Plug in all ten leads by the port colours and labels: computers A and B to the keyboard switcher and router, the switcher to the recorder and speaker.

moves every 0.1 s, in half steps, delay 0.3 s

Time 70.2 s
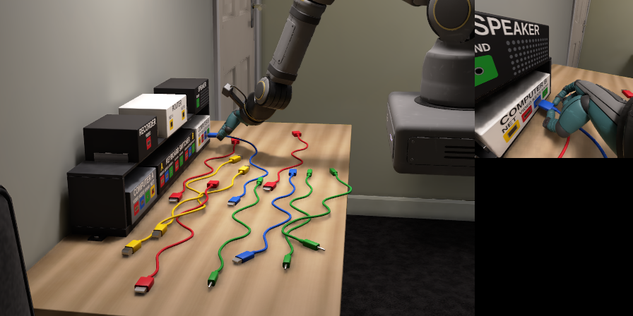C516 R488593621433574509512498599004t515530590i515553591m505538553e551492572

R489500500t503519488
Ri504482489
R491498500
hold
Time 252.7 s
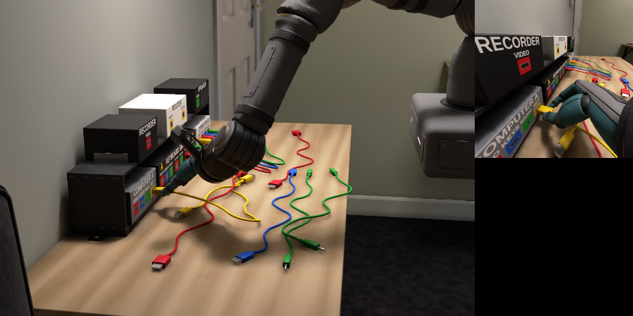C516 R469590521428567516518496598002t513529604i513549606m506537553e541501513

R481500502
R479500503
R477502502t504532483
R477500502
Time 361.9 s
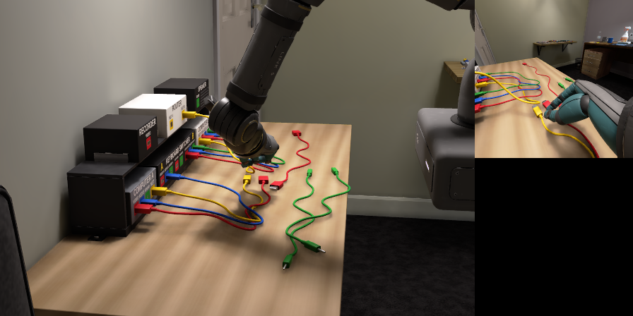C516 R504586546465570563587499549000t513534604i514545606m506536562e538489495

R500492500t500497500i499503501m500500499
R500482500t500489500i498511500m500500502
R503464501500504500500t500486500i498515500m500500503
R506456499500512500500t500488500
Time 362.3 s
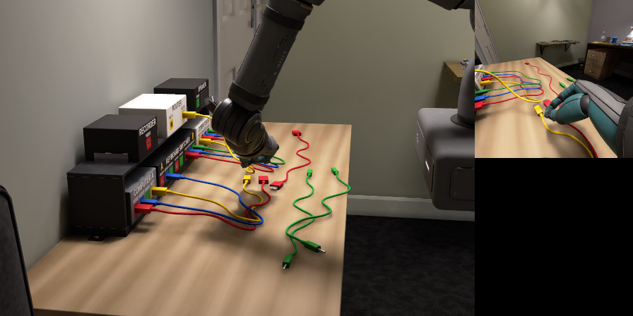C516 R504586546465570562587499550000t513535604i515543605m506537560e538488495

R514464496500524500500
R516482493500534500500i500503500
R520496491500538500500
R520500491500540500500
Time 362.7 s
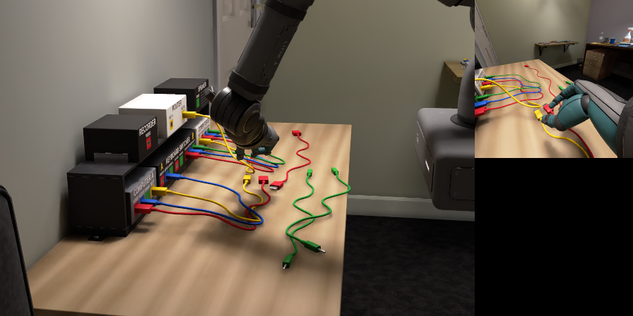C516 R504582546465570563587499549008t513524604i513554605m506536562e540485495

R521500493500540500500
R519504494500540500500
R517512494500534500500
R514518496500528500500
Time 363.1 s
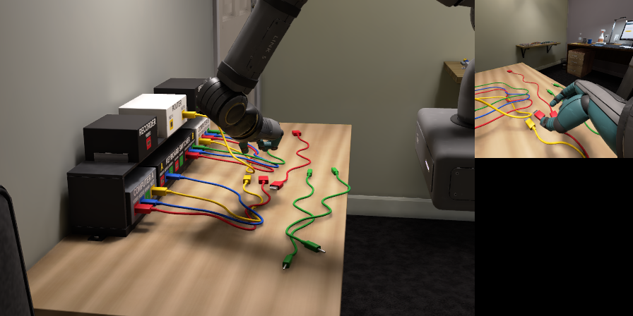C516 R508578545481570569596500527015t513520604i513559605m506536562e540486497

R508518499
R504516500
hold
hold
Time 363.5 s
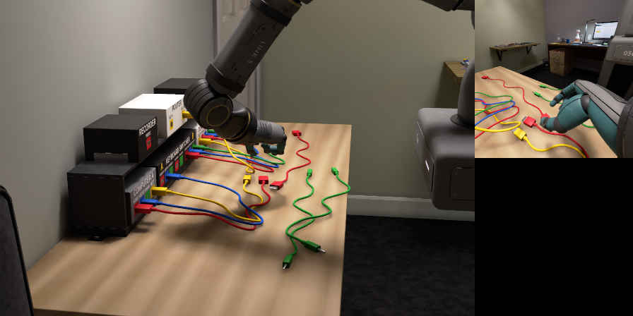C516 R512580543497570572600500505016t513520604i513559605m506536562e538491499

hold
R500502509496502500500
R498506516489502500500
R499514531478502501500
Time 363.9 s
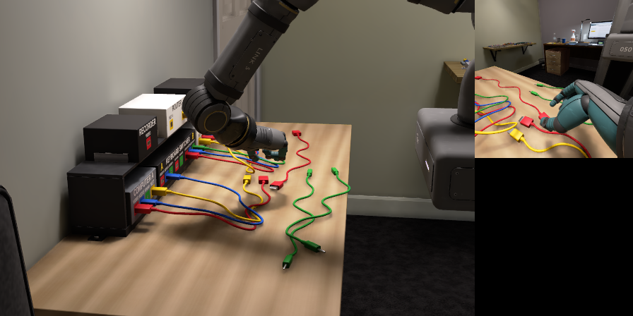C516 R513582543499569572600500502016t513520604i513559605m506536562e537493500

R499522542470504501500
R500526553465504500500
R499530555463504501500
R500532553463504501500
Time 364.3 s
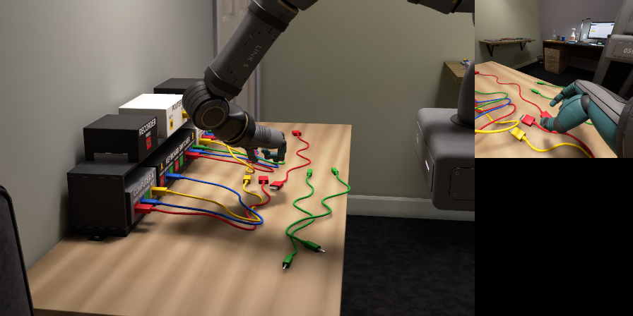C516 R512584547499575566600500501016t513520604i513559605m506536562e538493502

R499536547468504501500
R500538533478504501500
R500536515
R500528504
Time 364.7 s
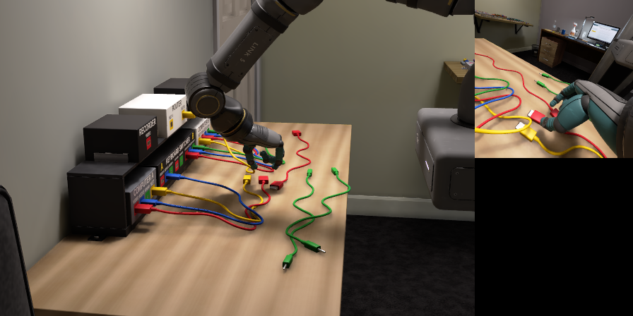C516 R512590555501588547600500498016t513520604i513559605m506536562e540496513

R500518500
R498508501
hold
R499502498506498499500
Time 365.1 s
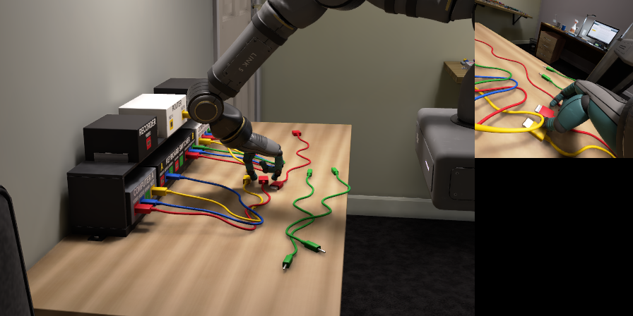C516 R512596558501591541600500496016t513520604i513559605m506536562e540503518

R499502494513498501500t500499500
R500504489524500500500
R499504487532500499500
R499504487532500499500
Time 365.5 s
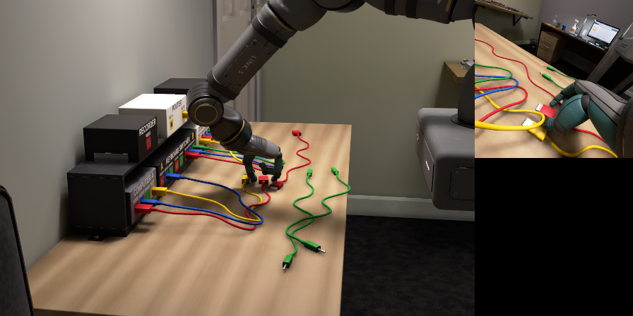C516 R512597558501591542600500497015t513520604i513559605m506536562e540504517

R500504489528500498500
R501500493529500500500t499499501i499501500
R500498496533500500500
R501498497526500499500
